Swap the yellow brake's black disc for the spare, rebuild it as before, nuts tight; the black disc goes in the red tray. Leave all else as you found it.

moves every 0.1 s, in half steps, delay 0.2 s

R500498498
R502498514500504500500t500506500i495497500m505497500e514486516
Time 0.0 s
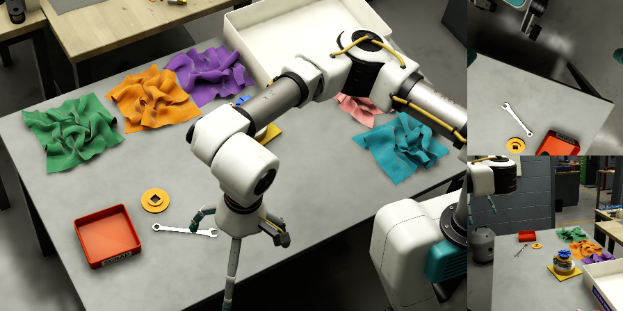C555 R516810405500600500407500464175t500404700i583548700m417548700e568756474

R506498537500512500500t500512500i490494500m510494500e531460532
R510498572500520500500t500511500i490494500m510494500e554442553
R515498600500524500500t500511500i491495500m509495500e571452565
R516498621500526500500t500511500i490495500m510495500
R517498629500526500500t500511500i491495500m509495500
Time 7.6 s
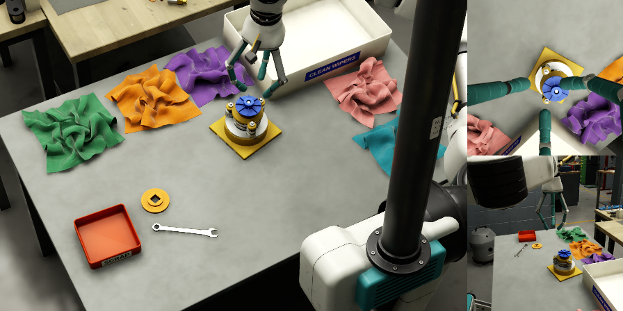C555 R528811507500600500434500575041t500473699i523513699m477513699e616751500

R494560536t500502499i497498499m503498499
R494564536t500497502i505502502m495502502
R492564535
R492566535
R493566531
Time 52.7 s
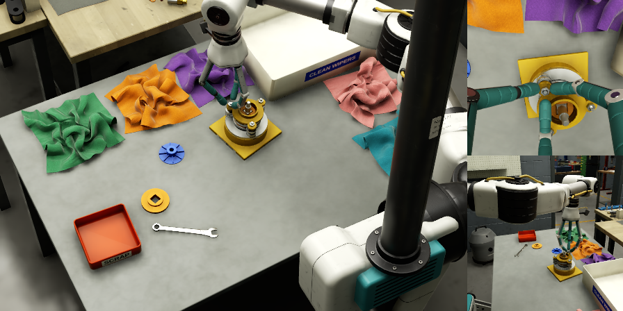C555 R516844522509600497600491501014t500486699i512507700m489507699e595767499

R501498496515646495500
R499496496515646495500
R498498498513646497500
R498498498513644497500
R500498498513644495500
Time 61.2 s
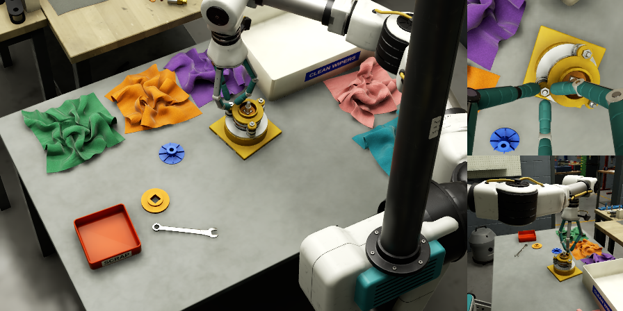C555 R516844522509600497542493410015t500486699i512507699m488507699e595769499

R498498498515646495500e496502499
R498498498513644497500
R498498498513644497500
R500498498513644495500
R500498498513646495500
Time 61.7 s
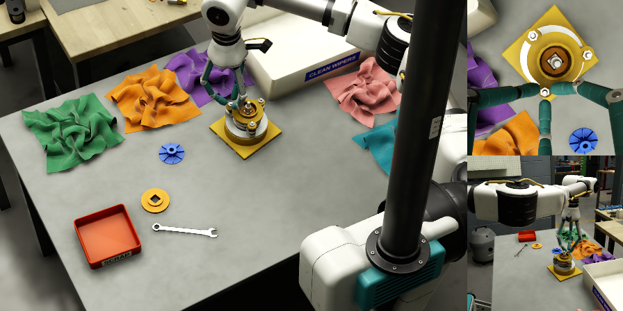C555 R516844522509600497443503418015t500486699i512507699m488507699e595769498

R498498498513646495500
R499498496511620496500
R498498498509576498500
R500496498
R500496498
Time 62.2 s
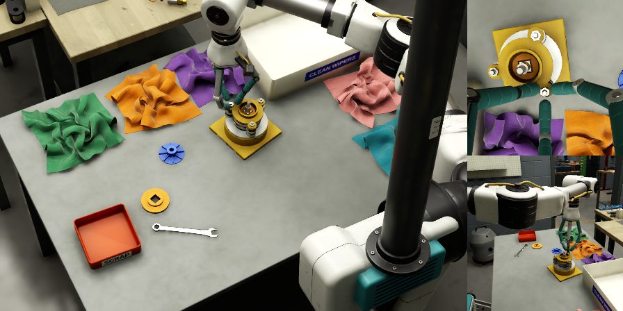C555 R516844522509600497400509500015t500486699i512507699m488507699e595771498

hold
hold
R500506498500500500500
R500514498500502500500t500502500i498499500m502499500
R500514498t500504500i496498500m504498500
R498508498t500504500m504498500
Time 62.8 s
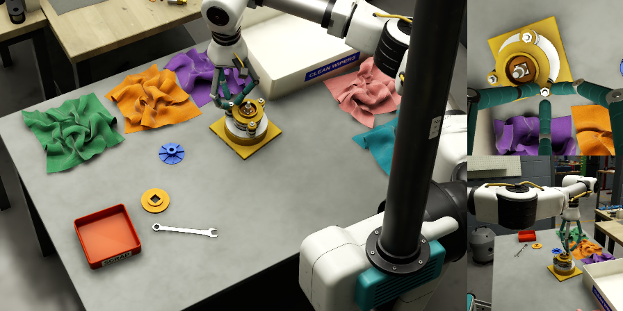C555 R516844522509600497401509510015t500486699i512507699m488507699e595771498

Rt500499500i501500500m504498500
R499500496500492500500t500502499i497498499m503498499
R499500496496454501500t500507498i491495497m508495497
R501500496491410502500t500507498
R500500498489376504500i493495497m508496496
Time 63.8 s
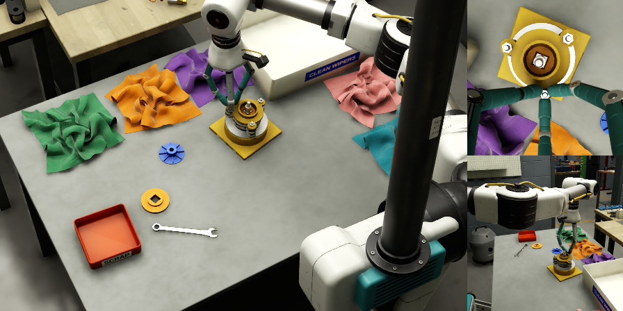C555 R516846522509600497424505435007t500490699i508505699m491505699e595771498

R501498496485354503500i493494497m511500497
R501498496485356503500m513503497
R501498496487356505500
R501498496487356505500
R500498498487354505500i494494497m509497497
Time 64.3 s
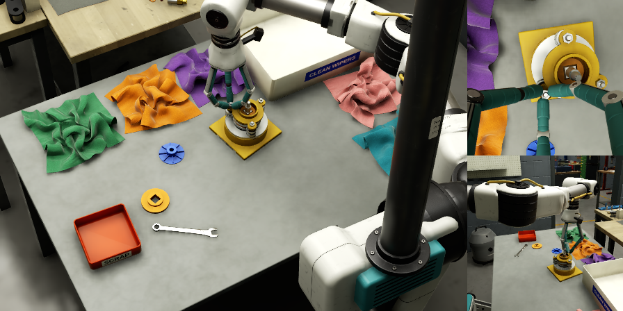C555 R516846522509600497517495402007t500491699i508506699m490503699e595769498

R500498498487354503500
R500498498487354503500i491496497m505495498
R500498498487354503500
R500498498487354505500
R500498498487356505500
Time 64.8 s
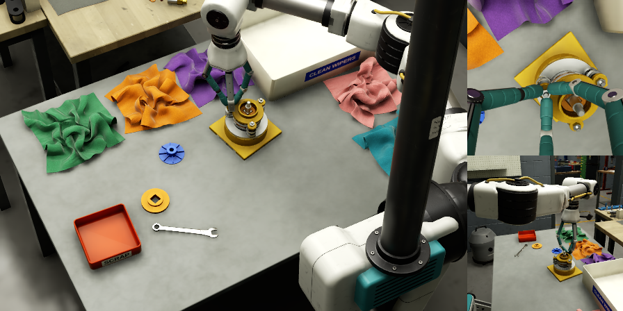C555 R516846522509600497593490465007t500491699i510504699m493506699e595768499

R500498498487356505500
R498498498487356503500
R498498498487354503500i492494496m508498497
R500498498487354503500
R500498498485354503500
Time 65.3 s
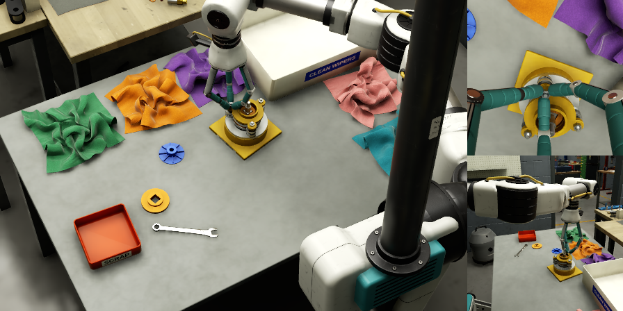C555 R516846522509600497577495563007t500491699i509506699m491503699e595767499

R500498498485354503500
R498498498485354503500
R498498498487356505500
R498498498487356505500
R498498498487362503500i494491497m508498497
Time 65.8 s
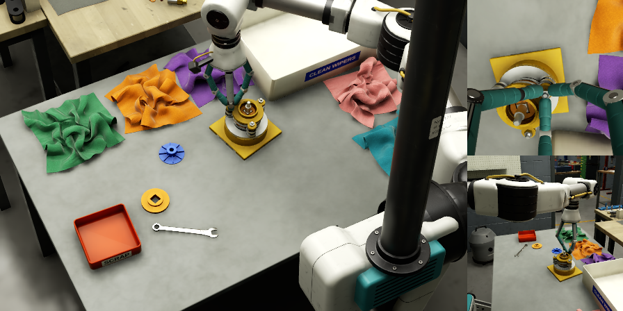C555 R516846522510600497485504599007t500491699i509505699m492505699e595766499

R499498496489400502500i496489497
R499498496494444501500t500504499i496492498m505499499
R499496496t500501499i497500499m502499499
R499492496t500499500i498504500m499500500
R498486498t500499500i500504500m499500500
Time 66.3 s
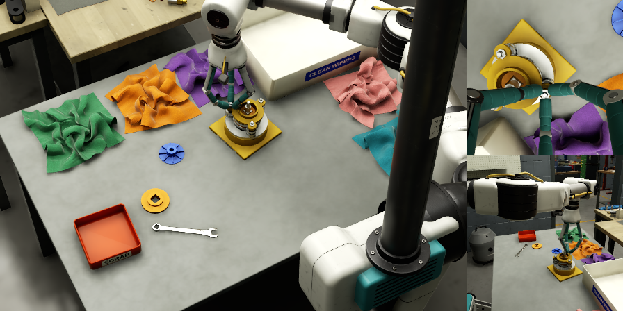C555 R516846522509600497417509555007t500490699i509505699m492505699e595766499

R498482498t500498500m499501500
R500484498t500499500
R500490498m499501500
Rt500499500i502498500m499501500
Rm499501500
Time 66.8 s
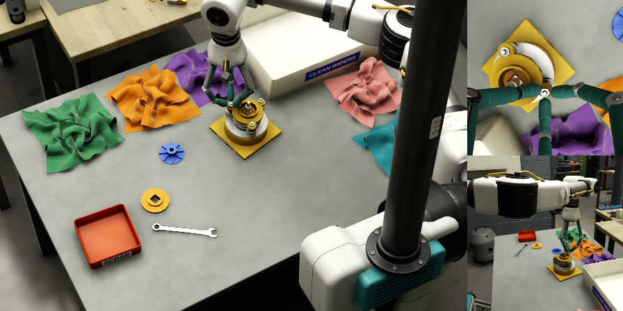C555 R516844522509600497415510553012t500488699i509510699m490506699e595765499

Ri502498500m499501500
hold
R500498498502526498500
R500498498507568497500
R498498498511610496500
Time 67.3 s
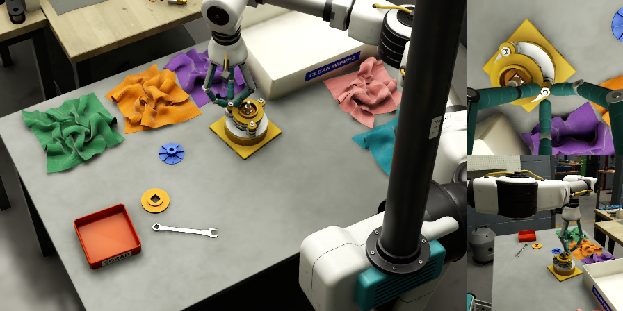C555 R516844522509600497416510553014t500487699i511507699m489507699e595765499

R498498498513632497500i501500501
R498498498515640497500
R501498496515644497500
R501498496513644495500
R500498498513646495500
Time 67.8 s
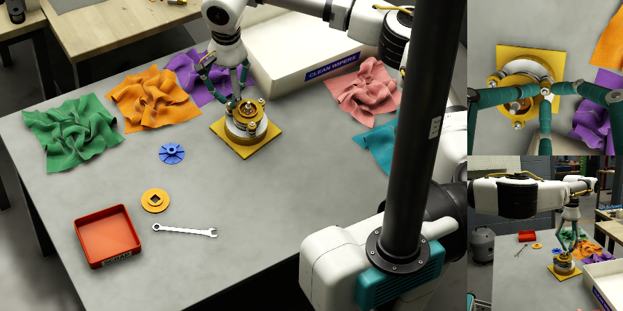C555 R516844522509600497480505598015t500487699i512508700m488507699e595765499

R498496498513646495500
R498496498515646495500
R500496498515644495500
R500498498515644497500
R500498498515644497500
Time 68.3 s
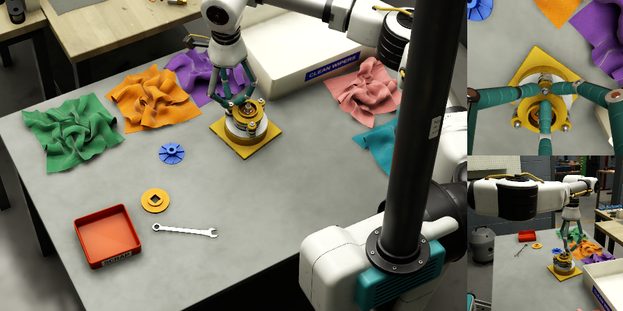C555 R516844522509600497574495567015t500487699i512507700m488507699e595766499

R500498498513644497500
R499496496513644495500
R498498498513646495500
R498498498513646495500e496500499
R500498498515646495500
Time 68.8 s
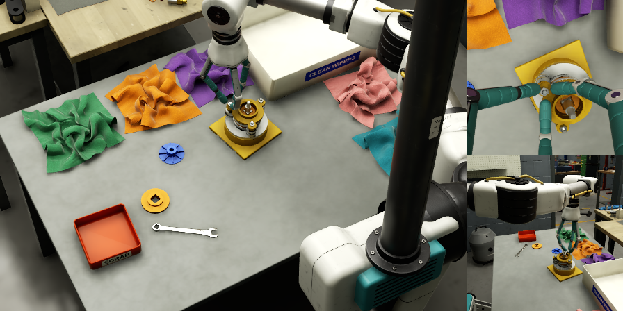C555 R516844522509600497595490471015t500487699i512507700m488507699e595767499

R500498498515644495500
R499496496515644495500
R498498498513644497500
R498498498513646497500
R500498498513646495500
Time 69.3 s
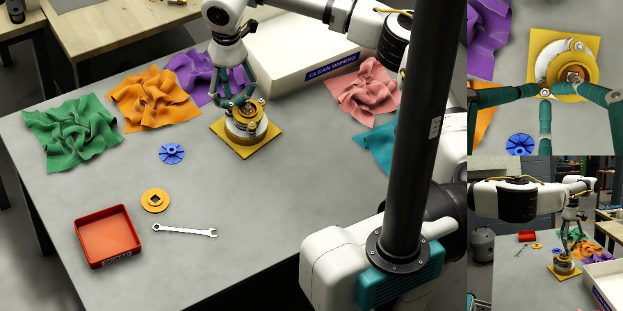C555 R516844522509600497523495403015t500487699i512507700m488507699e595767499

R500498498513646495500
R499496496513644495500
R501498496513644495500
R500496498515644495500
R500498498515646495500
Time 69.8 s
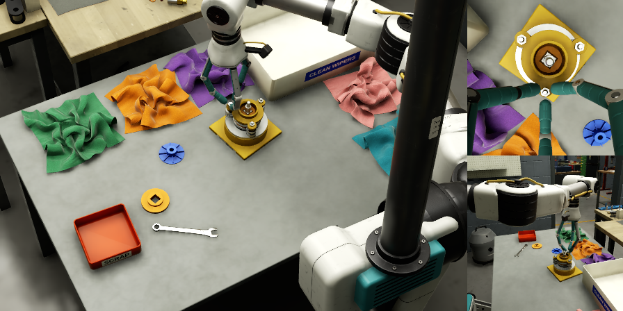C555 R516844522509600497428504431015t500487699i512507700m488507699e595769499

R498496498513620497500
R498498498507576497500
hold
hold
hold
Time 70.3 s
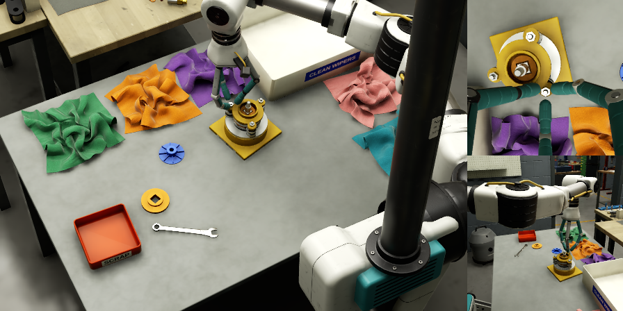C555 R516844522509600497401510507015t500487699i512507700m488507699e595770498

hold
R499506496502502500500
R501514496t500501501i497498500m501499501
R500514498t500504501i495497500m503498501
R500508498500502500500t500504500m504497500
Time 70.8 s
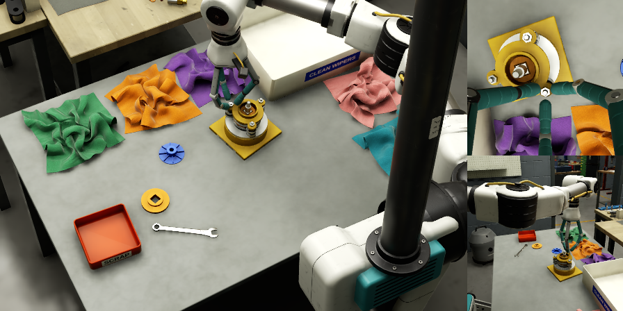C555 R516844522509600497401510510015t500487699i512507700m488507699e595770498

Rt500501500i499499500m505497500
R498502498500494502500t500504498i494496497m505497497
R498500498496454501500t500508497i489494495m509495495
R500500498491410502500m508495496
R500498498489376504500i491494496
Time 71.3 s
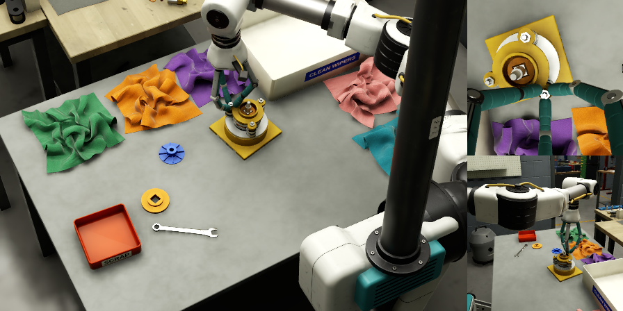C555 R516846522509600497401509508008t500490699i509505700m491505699e595771498

R500498498487362503500t500507498m509496497
R500498498487356503500i493491497
R500498498487356503500i494488497m508497498
R500498498487354503500i496485496
R502498498487354503500i494489496m507495497
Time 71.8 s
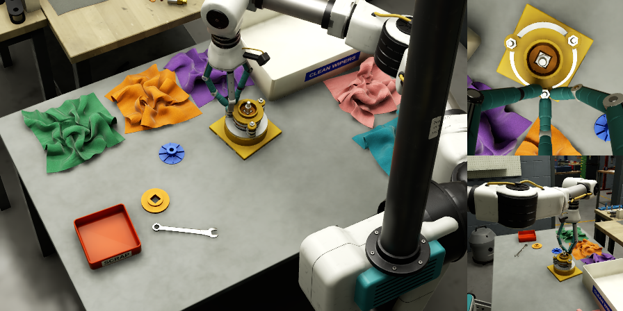C555 R516846522509600497431504428008t500490699i505510700m492505699e595770498

R502498498487354503500
R502498498487356505500i495493497
R502498498487356505500
R502498500487356505500
R502498500487354503500
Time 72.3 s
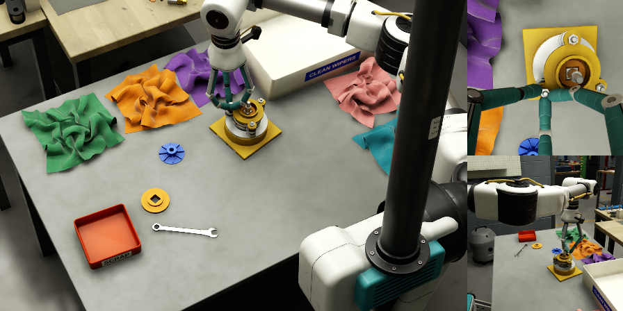C555 R516846522509600497527495404005t500490699i503509698m493504699e595769499

R500498500487354503500
R500498500489354504500i498491498m507496497
R500498500487356505500
R500498500487356505500
R498498500487356505500
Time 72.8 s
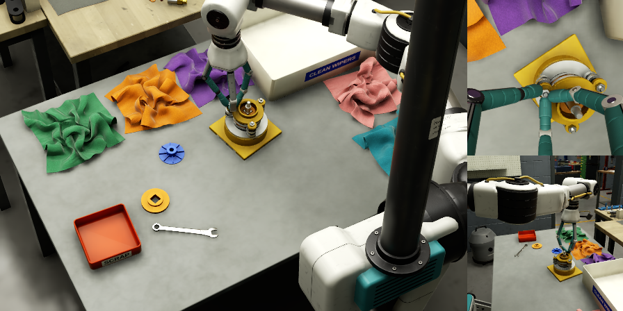C555 R516846522509600497596490475006t500490699i502509698m493505699e595768499

R498498500487354505500
R498498500487354503500
R498498500487354503500
R498498500487354505500
R497498497487354505500
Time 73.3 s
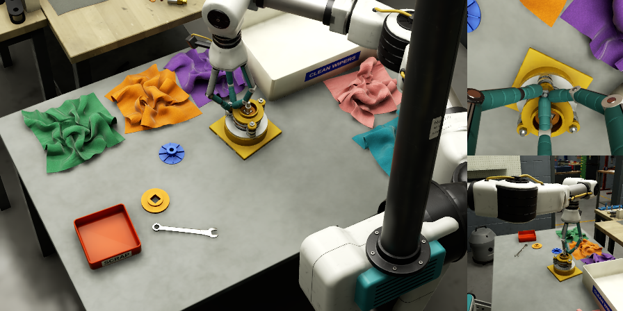C555 R516846522509600497571496571005t500490699i502509698m493503699e595767499

R497498497487356505500
R497498497487356505500
R497498497487356503500
R497498495487354503500
R497498495487362503500
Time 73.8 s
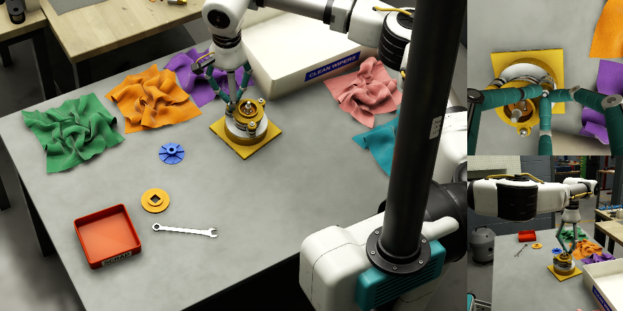C555 R516846522509600497475505597005t500490699i502509698m493504699e595766499

R499498496491400504500i498493498
Rt500506498i499494499m505497498
R499496496498478502500t500502500i500498500m502499500
R499492496t500499500i501500500m499500500
R499486496t500499500i501500500m499501500
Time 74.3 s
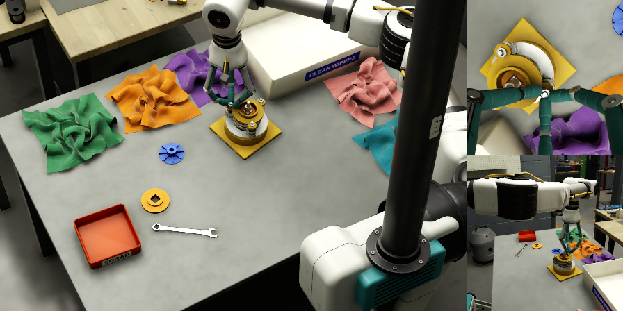C555 R516846523509600497417509555006t500490699i503509698m493504699e595765499

R499482496t500498500i502500500m499501500
R499484496t500498500i502501500m499501500
hold
Ri504500500m498501500
Ri505498501
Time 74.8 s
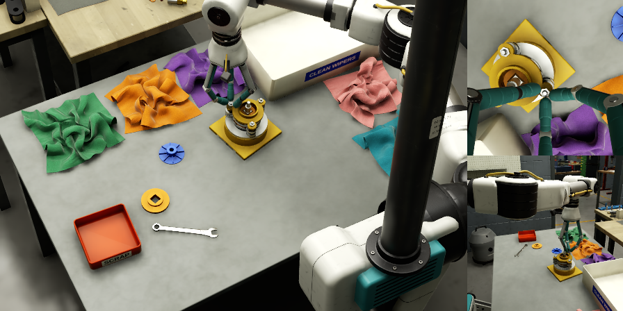C555 R516844522509600497416509553011t500487700i505510698m491506699e595765499

Ri505497501m498501500
Ri503498501
Ri502499500
R500496498500508498500
R500496498505546497500
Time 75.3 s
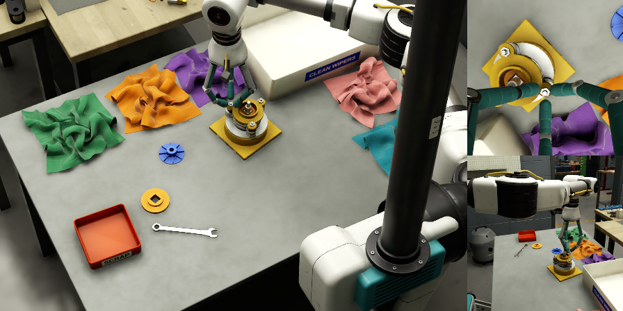C555 R516844522509600497416509553014t500486700i511507699m488507699e595764499

R498498498509590498500
R498498498513622497500
R500498498513638497500
R500498498513642497500
R500498498513644497500
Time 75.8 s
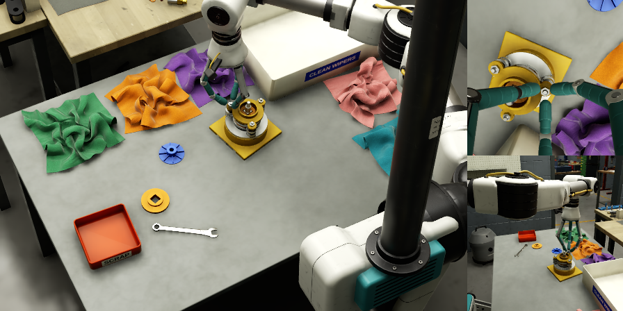C555 R516844522509600497451507587015t500486700i511507699m488507699e595765499

R500498498513644495500
R498498498513646495500
R499498496513646495500
R498498498515644497500
R500498498515644497500
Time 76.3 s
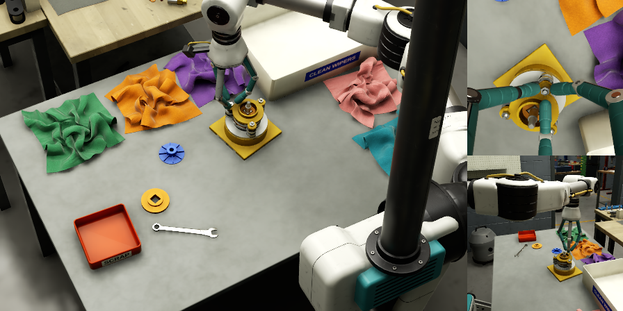C555 R516844522509600497550498587015t500486700i512507699m488507699e595766499

R500496498515644495500e498500500
R500496498513646495500
R498496498513646495500
R498498498513644497500
R501498496513644497500
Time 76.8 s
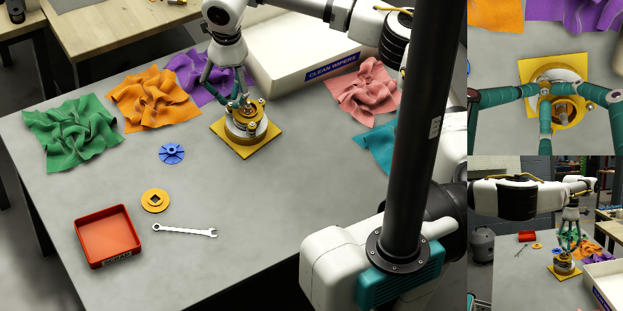C555 R516844522509600497600491501015t500486700i512507699m488507699e595766499

R501498496513644495500
R500498498513644495500
R498498498513644495500
R498498498515646495500
R498498498515646495500
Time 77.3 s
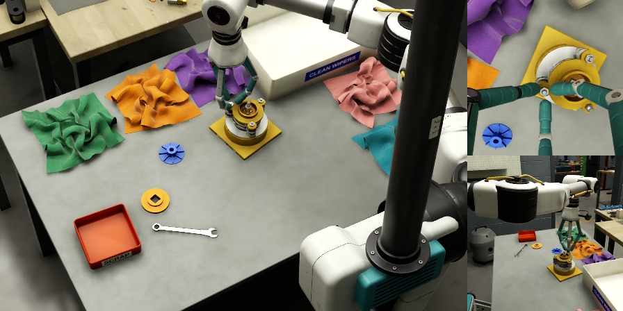C555 R516844522509600497551493415015t500486700i512507699m488507699e595767499

R498498498515644495500
R498498498513644497500
R501496496513644497500
R501496496513646497500
R500496498513646495500
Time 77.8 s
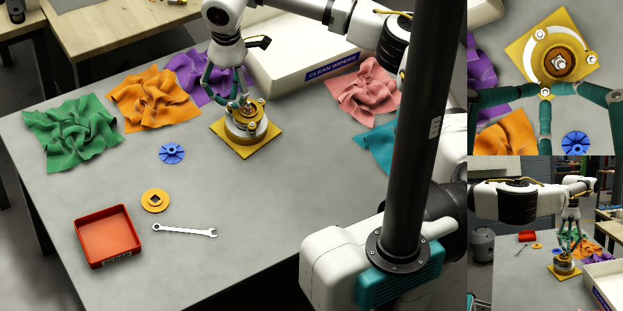C555 R516844522509600497453502412015t500486700i512507699m488507699e595768499

R500498498513644495500
R498498498513636497500
R498498498509598498500
R500498498506556499500
R500498498502522498500
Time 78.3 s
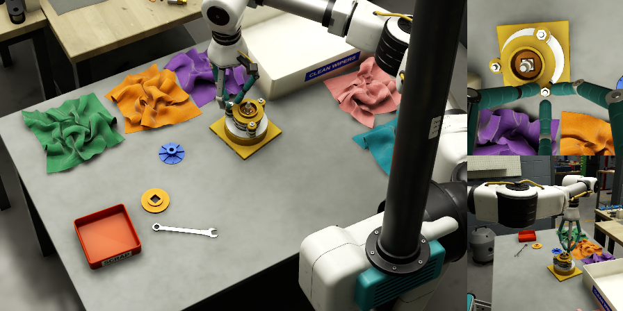C555 R516844522509600497401509493015t500486700i512507699m488507699e595770498

hold
hold
hold
R498506498
R498512498500502500500t500504499i498499500m501499500
R498514498t500506499i497497500m503498500
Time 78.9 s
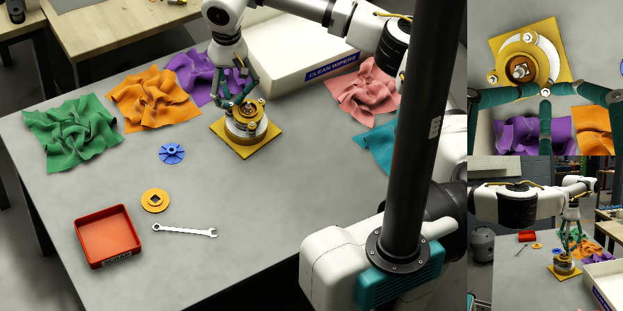C555 R516844522509600497401509509015t500486700i512507699m488507699e595771498

Rt500505500i497497500
R498502498t500499500i496498500m503498500
R498502498500492500500t500502499i498499499m502499499
R500502498496454501500t500507497i493496497m507496497
R500500498491410502500t500509497i493495497m508496497
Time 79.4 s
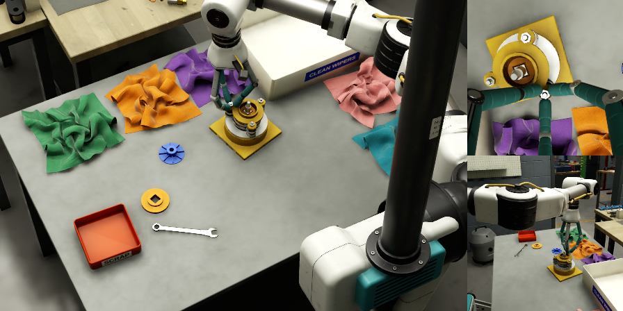C555 R516846522509600497401509510009t500489700i509505700m490506699e595771498

R500498498489376504500
R498498498487362503500t500507498i495493497
R498498498487356505500
R498498498487356505500
R500498498487354505500t500505498i496493498m506500498
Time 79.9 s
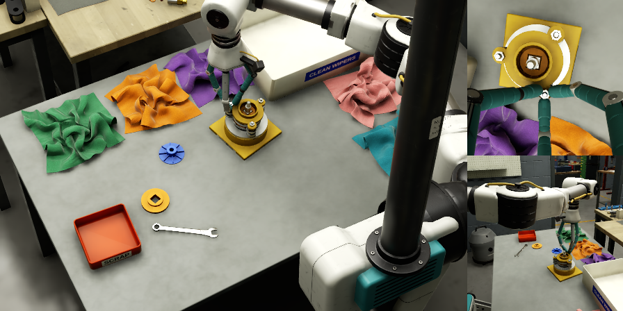C555 R516846522509600497413507452008t500490699i508507699m491504699e595771498

R500498498487354503500t500505499i498493499m506503499
R501498496487354503500m507505499
R500498498487354503500i498490498m506502499
R500498500487356505500t500507497i497489497m504497498
R500498500487356505500t500506498i498491498
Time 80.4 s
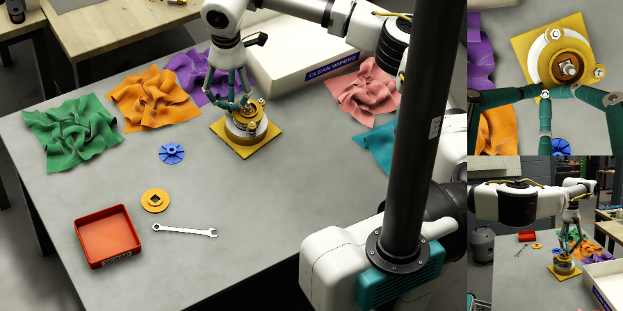C555 R516846522509600497497497400008t500489699i507508699m492506699e595769498

R500498498487354505500t500505498i500492498m504498498
R500498498487354503500i501490498
R500498500487354503500t500507498i500489498m505498499
R498498500487354503500i499488498
R498498498487354505500m506498498
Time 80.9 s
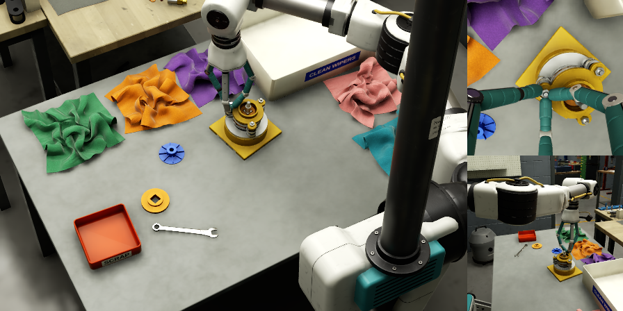C555 R516846522509600497584491447007t500490699i505509699m492505698e595768499

R499498496487354505500t500504499i496494498m506500498
R501498496487356505500i494500498m509500497
R502498498487356503500t500505498i493498497m510501497
R502498500487354503500i491495496m511501497
R502498500487354503500m511503498
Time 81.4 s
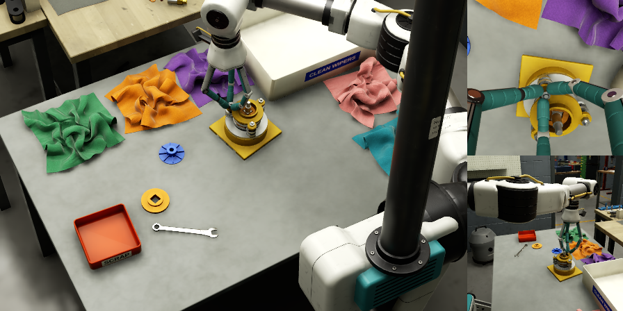C555 R516846522509600497588493546007t500491699i510504699m490503699e595767499

R500498498487354503500
R502498500487354503500i492493497m511505498
R502500502487354503500
R500500502487356503500i494494498
R500500502487356503500
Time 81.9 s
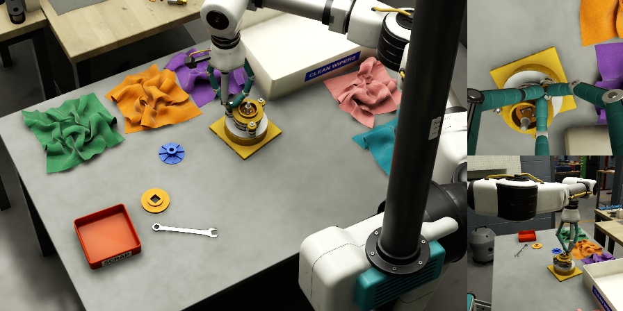C555 R516846522509600497505502600006t500492698i509504698m490500698e595766499

R498500500487362503500
R498498498489400504500
R498498498494444501500
Ri494495497m505495498
R498496498500494500500
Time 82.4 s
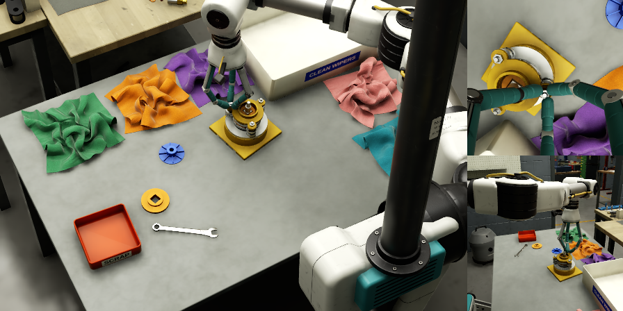C555 R516846522509600497421509560007t500490699i509503699m494508699e595765499

R500496498t500505499i496497498m502497499
R500494498t500504499
Rt500505499m503497499
Rm503496499
hold
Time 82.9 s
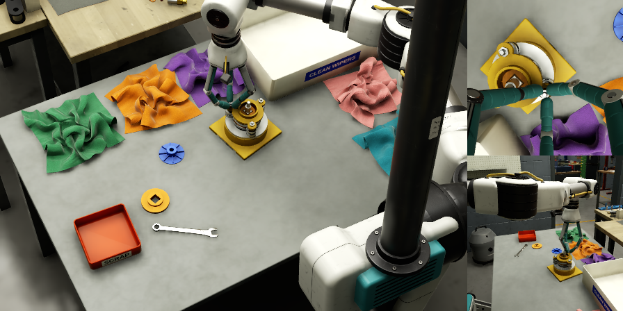C555 R516845522509600497415509553007t500490699i509504699m492507699e595765499

Rt500504499i496499499m503496498
hold
Rt500504499i494499498m505496498
Ri493497498m504498499
Rt500505498i493497498m505497498
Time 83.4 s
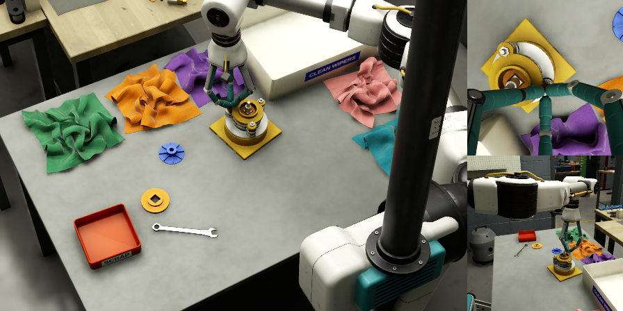C555 R516845522509600497415509553000t500494698i506502698m494503698e595765499

R500500498t500502499i495498499m504498499
R500496498t500498500i500501500m499500500
R500494498t500494501i504504501m495503501
R500492498t500492502i506505502m494504502
Ri506504501
R499492496
Ri501500500m499500500
hold
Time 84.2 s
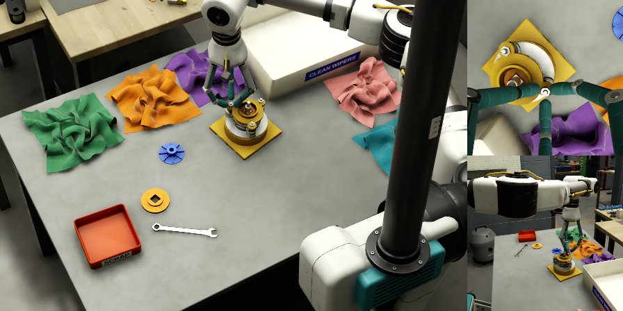C555 R516844522509600497415509553015t500486700i512507699m489507700e595765499

hold
R500498498504532499500
R500498498507566497500
R500498498509590498500
R498498498509600498500
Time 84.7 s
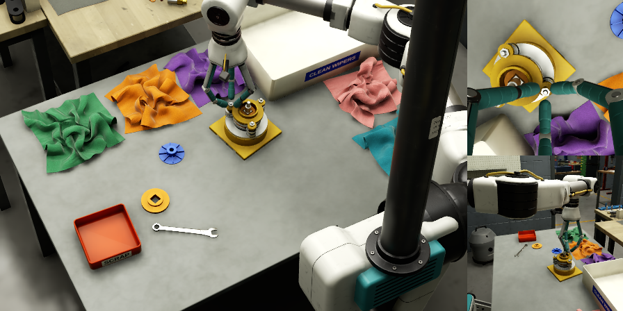C555 R516844522509600497420509560015t500486700i512507699m488507700e595764499

R498498498509602498500
R498498498509598498500
R498506498507570497500
R500514498
R500514498
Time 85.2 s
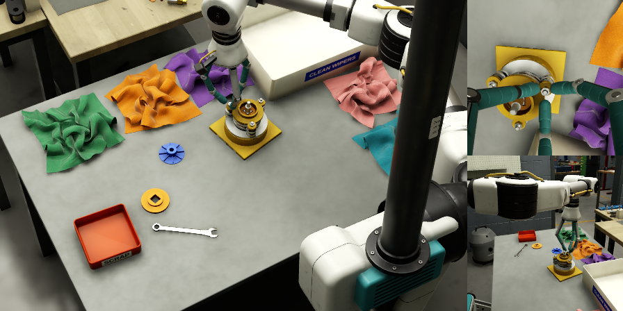C555 R516844522509600497477505597015t500486700i512507699m488507700e595765499

hold
R498502498
hold
Rt500506500i496498500m505497500
hold
Rt500506500i496498500m505497500
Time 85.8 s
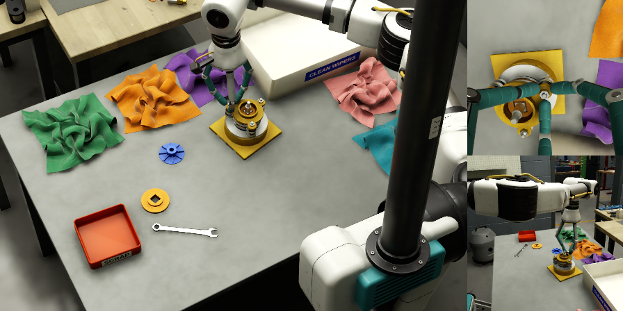C555 R516846522509600497487504599015t500486700i512507699m488507700e595766499

R500500498t500501499i496498500m500500499
Ri495497500
Rt500506498i495497498m507496497
Rt500510497i492496496m512493496
hold
R500498498500494500500i492495496
R500496498500480500500
R500496498498468502500i491495497
